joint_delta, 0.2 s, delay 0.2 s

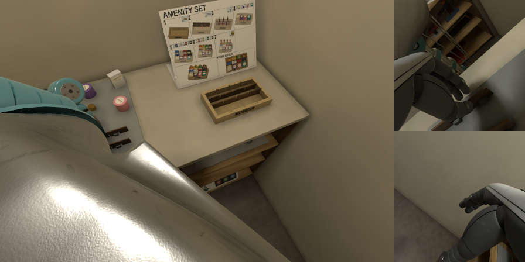R joints -45 -6 13 104 -12 -20 28, 138 -321 682, 0 0 -100, 88 -48 0, 96, tips 15 -12 123, 21 106 124, 4 106 125. L joints -56 36 46 123 87 -105 -124, 62 417 904, 0 0 -100, 45 89 0, 11, tips 16 -33 124, 24 -60 126, 7 -59 126. Torso joints 378. Base. Head 40 58. Camera 98 44 1420, 40 34 -85, 65 -76 0

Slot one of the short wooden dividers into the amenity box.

Rt500500500 L511501471480480517487489t499494501i500509500m500508500 B500500500 E499500
